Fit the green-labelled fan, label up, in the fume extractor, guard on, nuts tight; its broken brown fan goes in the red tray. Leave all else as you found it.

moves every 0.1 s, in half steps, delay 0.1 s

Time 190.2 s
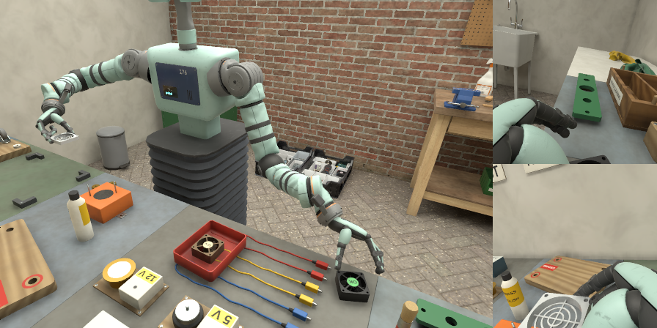C528 R363589465571558459450500413037t513506605i512572606m505538552e327569575 L566624370493558418400500508076t512505605i518416606m503417605e527617478

L492532487t500498500i500500499m500502500e499500494
L498522492t500492500i500504498m500507500
L501510496i500498499m500504500
L500502500t500493501
L499498502t501483499i500505500m500506499
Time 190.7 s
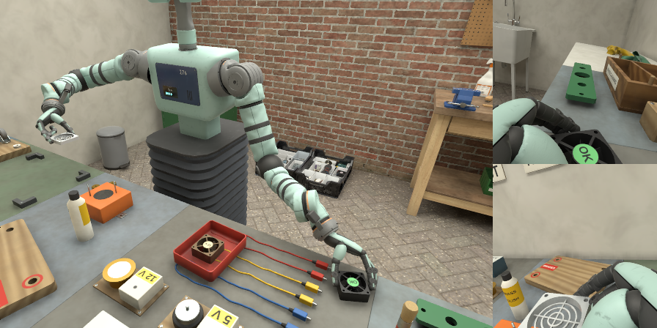C528 R363589465571558459450500413037t513506605i512572606m505538552e327569575 L564631367492558419400500509062t513498605i517424607m503423605e526617476

Lt501475497i500515500m500510499
hold
Lt501478496i500514499m500512499
L502490501t501477496i500514499m500513499
L501482503
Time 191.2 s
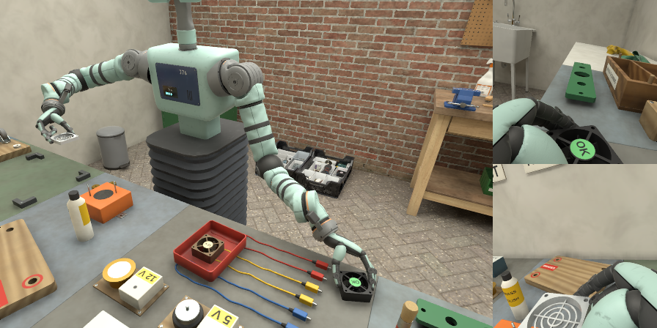C528 R363589465571558459450500413037t513506605i512572606m505538552e327569575 L564632367492558419400500509055t513491605i517424606m503424605e526617476

L494470506
L484462509
L464456517
L442458526
L424460534e455516520
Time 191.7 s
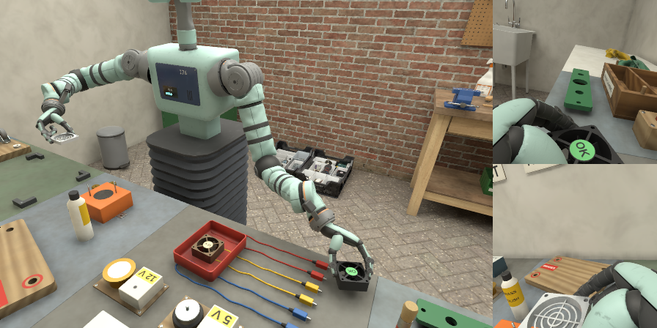C528 R363589465571558459450500413037t513506605i512572606m505538552e327569575 L560624369492558419400500509054t513492605i517425606m503425605e523618477

L414464539e468514529
L411468539e488510533
L409468538500502500500e503506531
L408472540500510500500e518502531
L410478541500518500500e523500534
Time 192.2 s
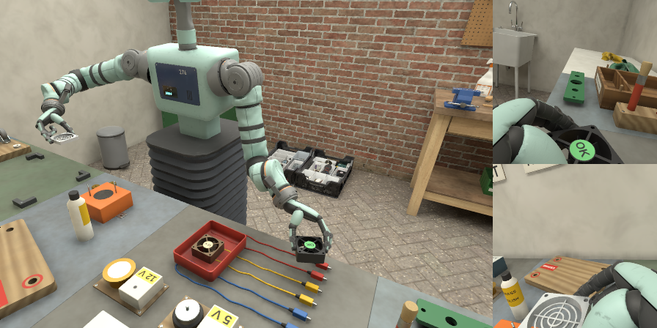C528 R363589465571557459450500413037t513506605i512572606m505538552e327569575 L537615379492558419400500510054t513492605i517425606m503425605e517621485

L410482541502528501500e522500536
L407486541502538501500e521500541
L407490541500542500500e521498541
L408490540499544502500e523496537
L408490540501544503500e524494528
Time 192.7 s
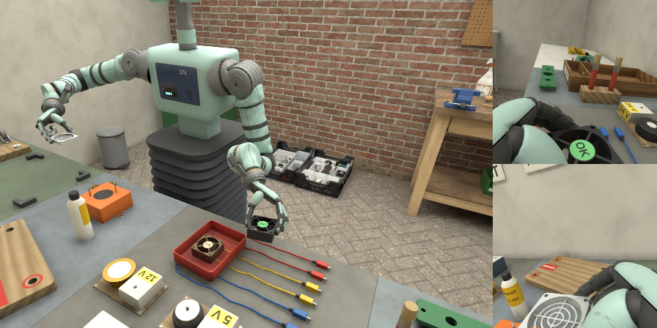C528 R363589465571557459450500413037t513506605i512572606m505538552e327569575 L512611390471558424407501536054t513492605i517425606m503425605e522622495

L408492540502544501500e525492519
L407490539500546500500e525492512
L406490540500546500500e526492505
L406490540500546500500e524492497
L408492540500544500500e521492487
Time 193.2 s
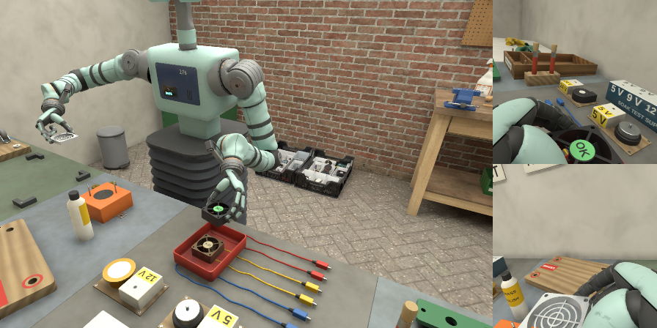C528 R363589465571557459450500413037t513506605i512572606m505538552e327569575 L485608402443558441428501570054t513492605i517425606m503425605e528620499

L407490539501544503500e517494478
L407490539502546501500
L407490539500546500500
L407490539500544500500
L404488539502544501500e497494447
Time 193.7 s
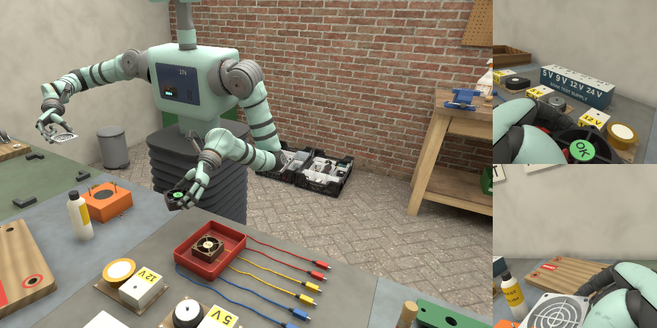C528 R363589465571557459450500413037t513506605i512572606m505538552e327569575 L459606413425558469462501593054t513492605i517425606m503425605e530619493

L404488539502546501500e494492438
L405490537500546500500e485494437
L405490537500544500500e474494434
L405490537502544501500
L405492537502546501500
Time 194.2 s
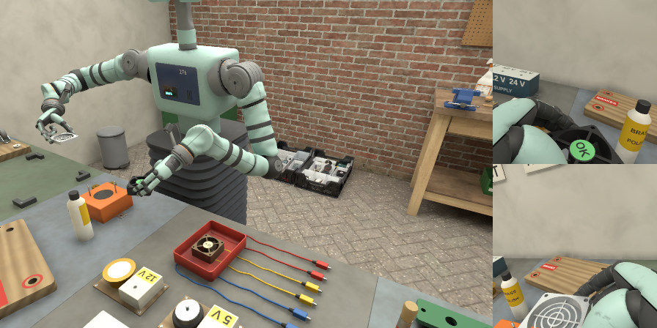C528 R363589465571558459450500413037t513506605i512572606m505538552e327569575 L432604425419558501502501600054t513492605i517425606m503425605e525618478

L406498536500548500500
L407500534500548500500
L419504530502542501500
L434508526501532503500
L456508519499520502500
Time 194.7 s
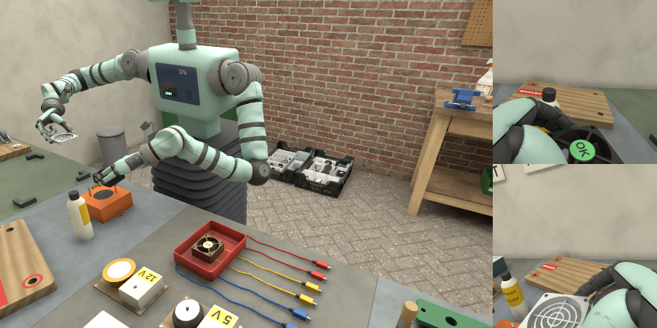C528 R363589465571558459450500413037t513506605i512572606m505538552e327569575 L407604436426558534543500590054t513492605i517425606m503425605e513613460

L478506512t500476496m501511498
L491502506
hold
hold
hold
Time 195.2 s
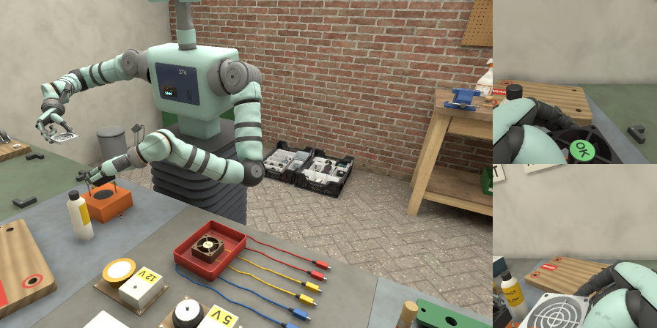C528 R363589465571557459450500413037t513506605i512572606m505538552e327569575 L401606439429558541550501586055t512492605i518425606m504425605e509613458

hold
L504498501500502500500
L506498499
hold
hold
hold
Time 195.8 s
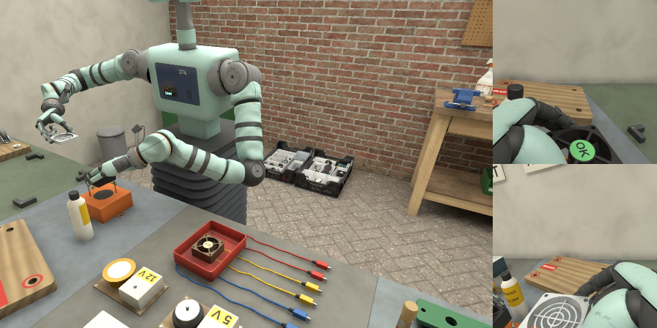C528 R363589465571557459450500413037t513506605i512572606m505538552e327569575 L401606438430558541551501586055t512492605i518425606m504425605e510612458

hold
L502496501501498498500
Rt502517499 L501498503501498496500
L501500503t502476496i499513500
L499502502499500497500
L500506500501500496500
L502508501
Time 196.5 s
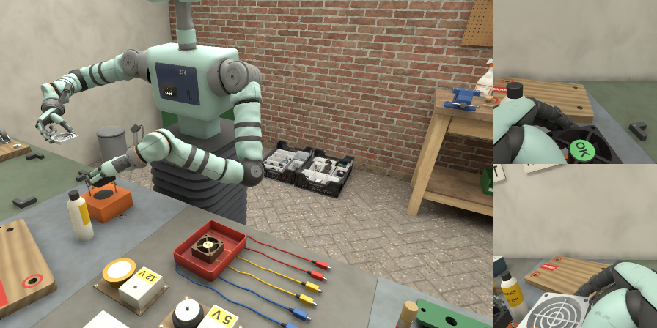C528 R363589465571557459450500413037t514506606i512572606m505538552e327569575 L400607439431560541550499586055t512492605i517425606m504425605e508612457

L503508502498500499500
L503508502t502477497i500513500
L502506501
L503504499
hold
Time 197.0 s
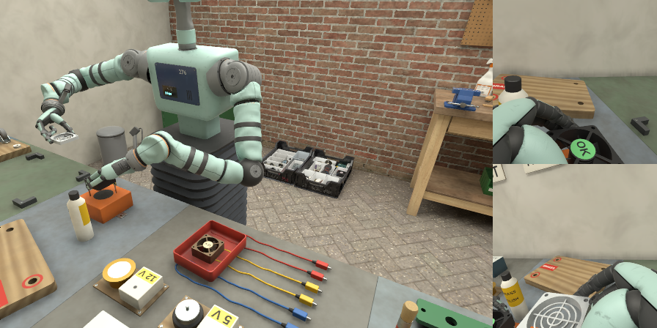C528 R363589465571557459450500413037t514506606i512572606m505538552e327569575 L400610439432561540550499586055t514492605i518425606m504425605e508613458

Rt500517499 L503498502
hold
hold
L502502501
L502508501t501476496
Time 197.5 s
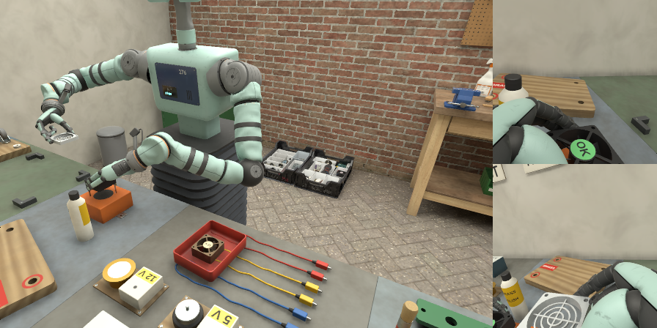C528 R363589465571557459450500413037t513506606i512572606m505538552e327569575 L400610439432561540550499586055t513492605i518425606m504425605e509613458

L503518502
L503524502
L503526499
L503522499t500482498i499510500m500509499
L503512502t500494500i500503500m500503500
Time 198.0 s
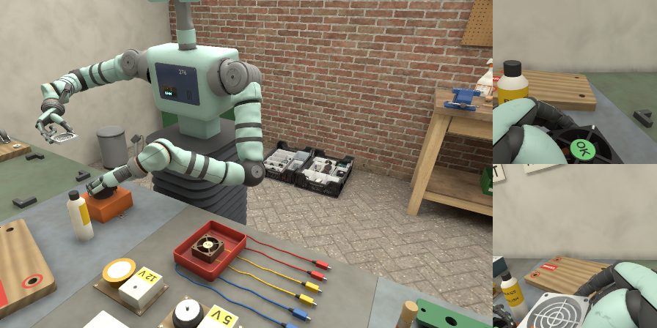C528 R363589465571557459450500413037t513506606i512572606m505538552e327569575 L400616439432561541550499586054t513492605i518425606m504425605e510614461

L503506502t500501500i500499500m500499500
Lt500501500i500499500m500499500
Lt500502500i500498500m500498500
Lt500502500i500498500m500498500
Lt501507500i500494500m500495500
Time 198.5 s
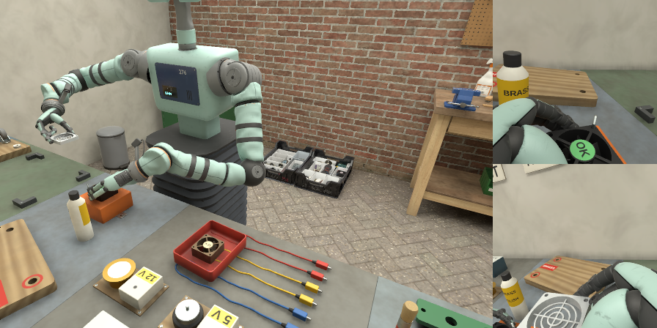C528 R363589465571557459450500413037t513506606i512572606m505538552e327569575 L400618439432561540550499586059t513494605i518423606m504423605e510614462

Rt499517499 Lt500509500i500493500m500494500
Li500496500m500497500
Li500500499
L503494499i500503500
L507488497
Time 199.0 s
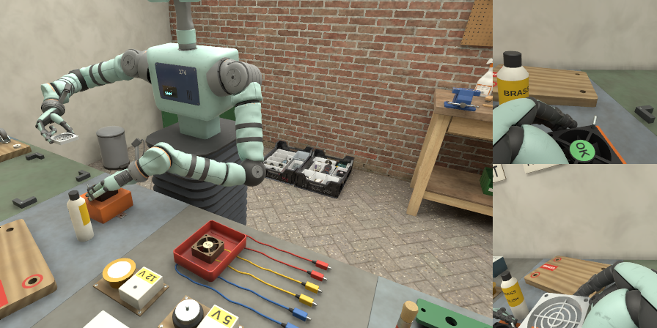C528 R363589465571557459450500413037t512506605i512573606m505538552e327569575 L400618439432561540550499586074t513504605i518417606m504418605e510614462

L513476494
L521458490
R507498497 L532444485
R517504490 L544434477
R532512478 L555432472
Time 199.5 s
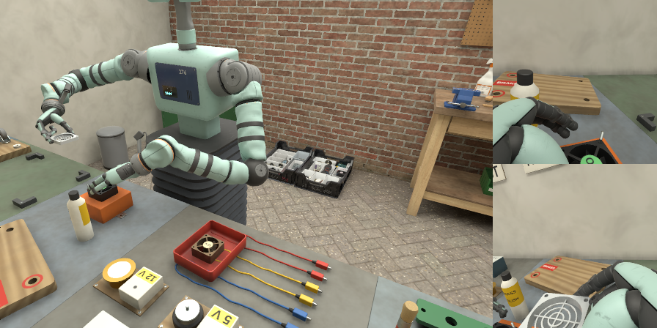C528 R363589465571557459450500413037t512506605i512573606m505538552e327569575 L405610436432561540550499586073t513504605i518418606m504418605e513611457

R549520463 L567434468502500501500
R564528451498498499500 L577440465
R576532445 L586448461501500503500
R578536444 L590452459501500506500
R580540445t502517499 L592454460e578454506
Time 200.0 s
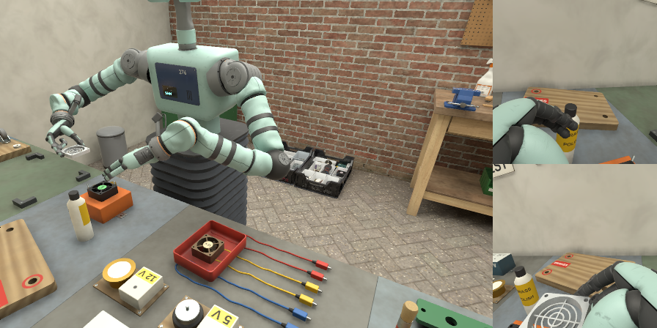C528 R377596453572557460451500413037t512506605i512573606m505538552e332585560 L423594426431561540550499587073t513504605i518418606m504418605e530600449

R576542452 L589456464501500503500e569456512
R566540462500500500500 L583460466501500503500e559460516
R548534475 L568466471501500503500
R529524486 L547476481
R513512494 L526486491
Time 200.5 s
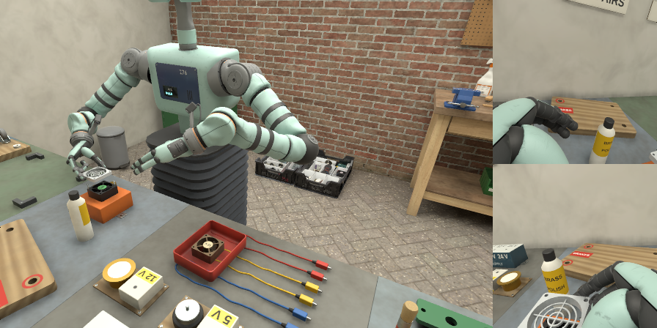C528 R395607441572557460452500413037t513506605i512573606m505538552e345601545 L446583416429558541550500587073t513504605i518418606m504418605e548588452

hold
hold
L499496502
L501496503
hold
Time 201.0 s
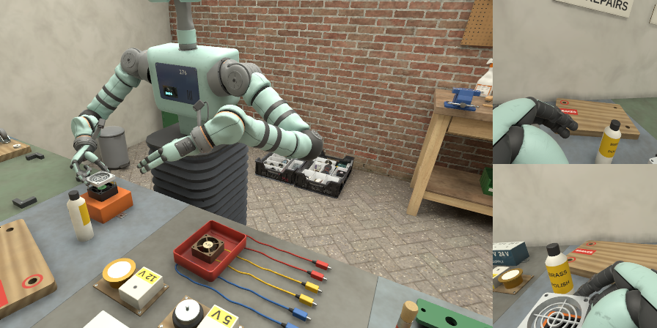C528 R397609440572557460451500413037t513506605i512573606m505538552e347602544 L449582414429558541550500587073t513504605i518418606m504418605e550586453

hold
R498498503 L497498505
R496498502
hold
hold
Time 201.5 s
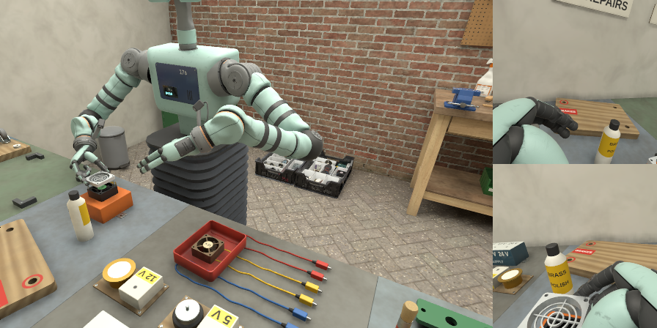C528 R397609440572557460451500413037t513506605i512573606m505538552e347602544 L449582414429558541550500587073t513504605i518418606m504418605e550586453

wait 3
R499498504
R499500504
R501502503500502500500
R501506503
R501508503
R501508503
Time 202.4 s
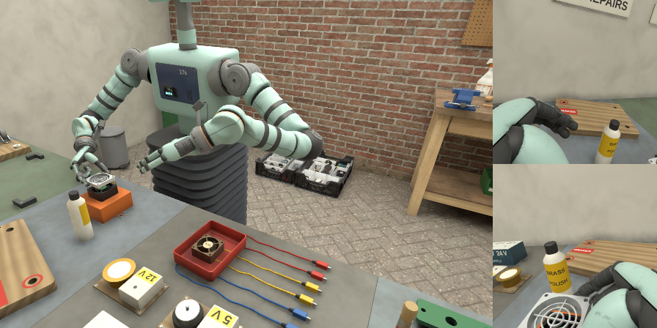C528 R396610440572557459451500413037t513506605i512573606m505538552e347603545 L449582414429558541550500587073t513504605i518418606m504418605e550586453

R501508503
R501508503
R501508503
R499508502
R499508502
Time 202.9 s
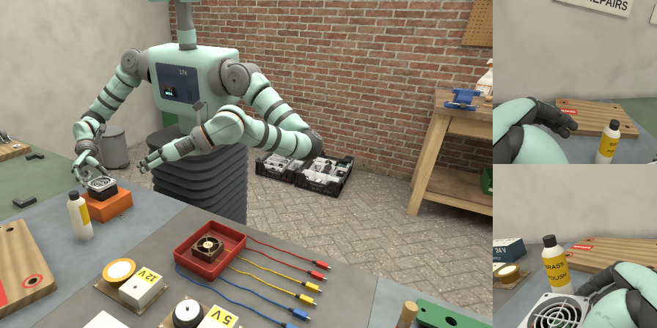C528 R397613440572557459451500413037t513506606i512573606m505538552e348604545 L449582414429558541550500587073t513504605i518418606m504418605e550586453

R501506503
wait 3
Rt500509500i501492500
Rt501500500i500499500
Rt500499500i500501500
Rt500498500i500501500
R498494503
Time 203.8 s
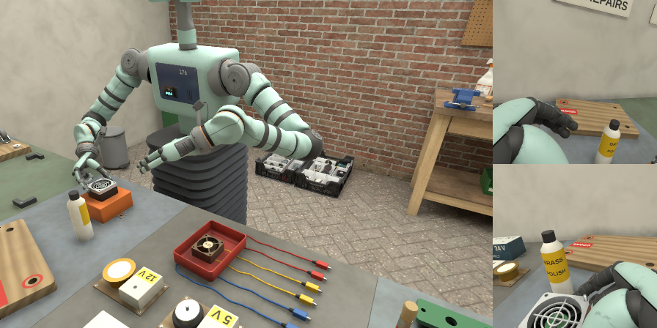C528 R397615440572557459451500413040t513504605i513574606m505538552e349604546 L449582414429558541550500587073t513504605i518418606m504418605e550586453

R495490504
R493482507499498502500t500503500i500498500m500499509
R489474512498496503500t500512500i501490500m500499507
R488472518498488511500t500519499i501482499m500499503
R488476525498478518500m500500497
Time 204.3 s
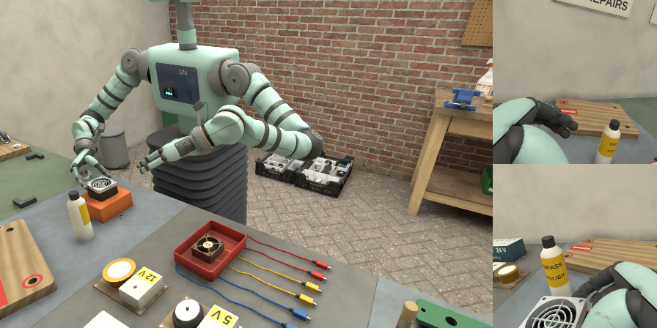C528 R395612441571557460452499412038t513505605i513574606m505537558e346602546 L449582414429558541550500587073t513504605i518418606m504418605e550586453

R489478534495468526500i501479498m500500497
R492484540493460532500t501514498i501478498m500500497
R495488540494456534500t501516498i501480498m500500498
R499490538493454536500t502518498m500500498
R499492538493454536500
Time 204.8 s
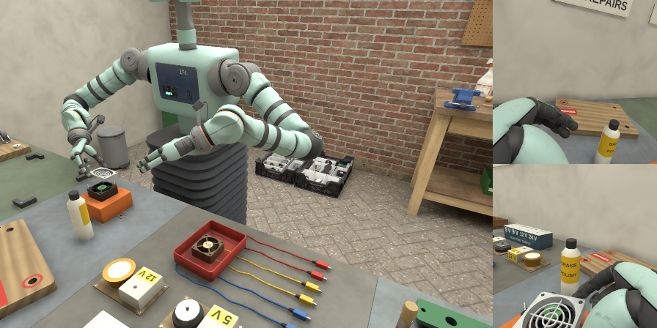C528 R393608450564573478482487403037t512505605i513572606m505537555e333585547 L449582415429558541550500587073t513504605i518418606m504418605e550586453

R500490539493454536500
R499492540494452537500i502483499m500501499
R499494540494452537500
R500502539494454537500
R503516536494454537500
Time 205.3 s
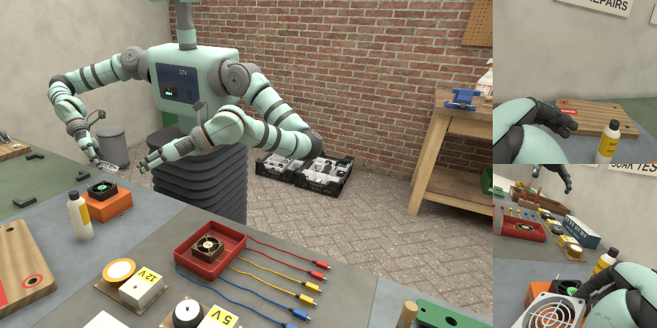C528 R392608460541591496530482406037t513506605i513573606m505537553e326568545 L449582415429558541550500587073t513504605i518418606m504418605e550586453

R502528530493454536500
R502540526494456534500
R503546524496462531500 L501496503
R502548518495468526500
R501540513496478517500
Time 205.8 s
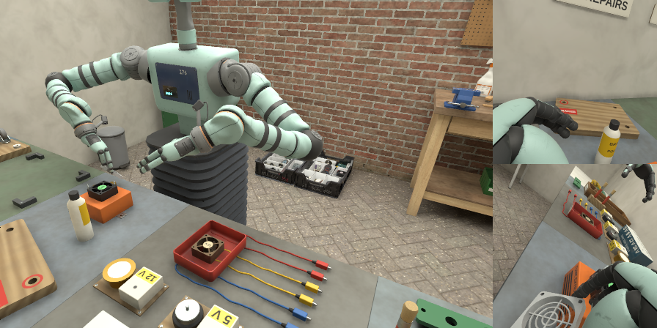C528 R392617468509600501569495428037t513506605i513573606m505538553e326566541 L449582414429558541550500587073t513504605i518418606m504418605e550586453

R502530508499490509500
R501516506
R501504503
R501500503500500500500
hold
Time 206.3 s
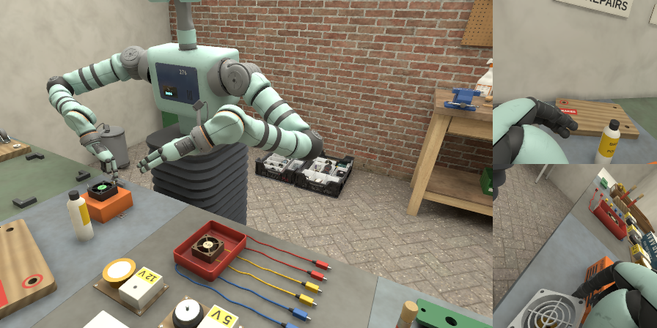C528 R392625470500600500576500436037t513506605i513573606m505538553e327569539 L449582415429558541550500587073t513504605i518418606m504418605e550586453

hold
R503502502t502516499i500484499
R505508503t502514499i500486499
R507516507t502513500i500487500
R509524508i500488500
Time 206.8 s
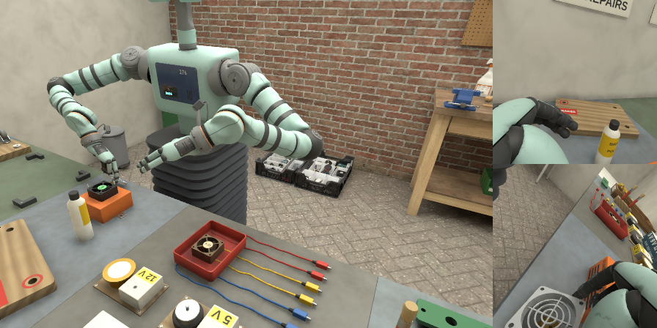C528 R392626470500600500577500436037t513506605i513573606m505538553e327570539 L449582415429558541550500587073t513504605i518418606m504418605e550586453

R507524507t501512500
R504522505499500502500e508524506
R502516504t500511500i501488500
R501512503
hold
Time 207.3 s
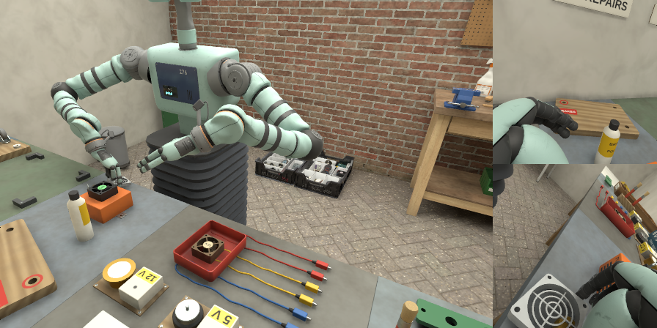C528 R394631471500600500577500436037t514506605i512573606m505538553e329575540 L449582415429558541550500587073t513504605i518418606m504418605e550586453

Ri502489500
Rt500512499i502488499
hold
R501498503
hold
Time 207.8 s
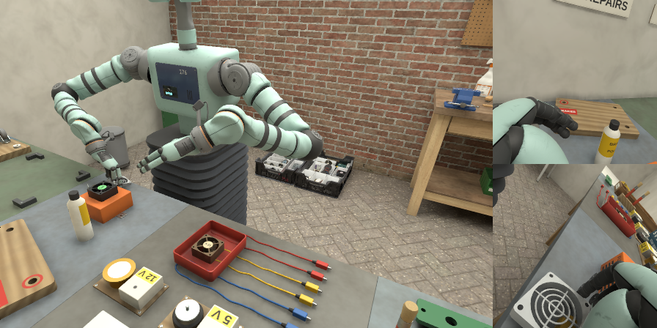C528 R394632471500600500576500436037t514506605i512573605m505538553e329576540 L449582414429558541550500587073t513504605i518418606m504418605e550586453

hold
hold
hold
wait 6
R501494503
R499490502
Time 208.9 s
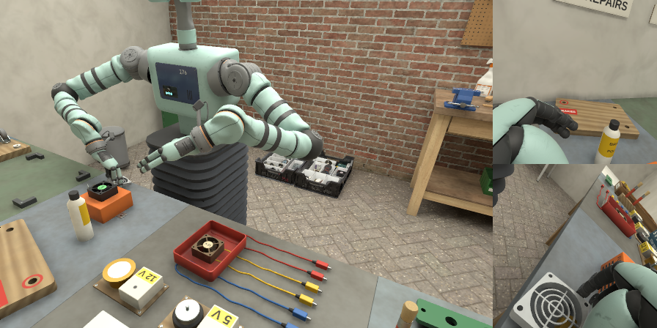C528 R394632471500600500576500436037t513506605i513573605m505538553e329576540 L449582415429558541550500587073t513504605i518418606m504418605e550586453

R499480502
R501468503
R501466503
R499474502
R501484503
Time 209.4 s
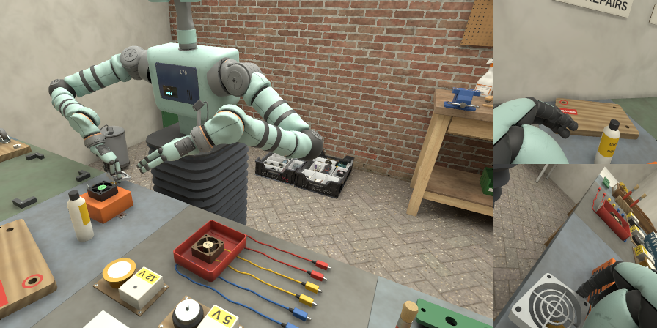C528 R394626471500600500576500436037t513506605i513573605m505538553e328572540 L449582415429558541550500587073t513504605i518418606m504418605e550586453

hold
hold
R502496501
R511496502
R525498502
R548498501
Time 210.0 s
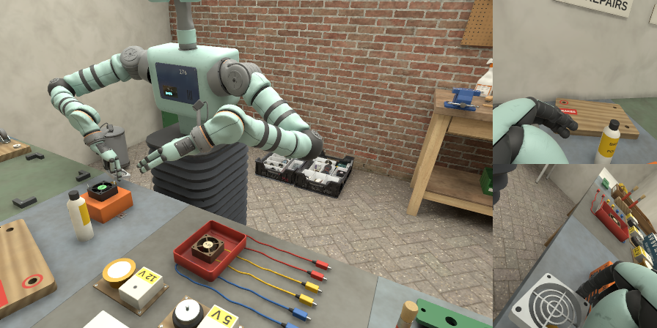C528 R395625471500600500576500436037t513506605i513573605m505538553e328571539 L449582415429558541550500587073t513504605i518418606m504418605e550586453

R569498501
R584496501
R594496500
R597498500
R597498500
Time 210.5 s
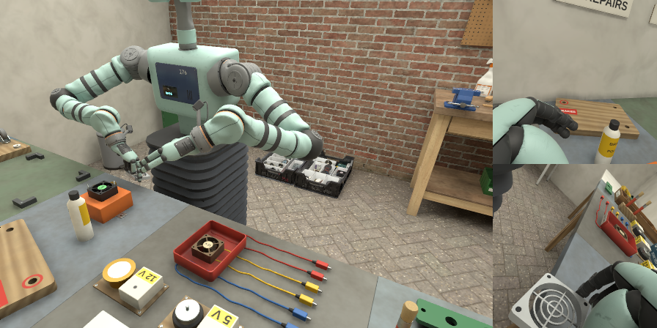C528 R414625470500600500576500436037t513506605i513573605m505538553e336579527 L449582415429558541550500587073t513504605i518418606m504418605e550586453

R597496502
R597496502
R595496501
R593498502
R585496502e575524464
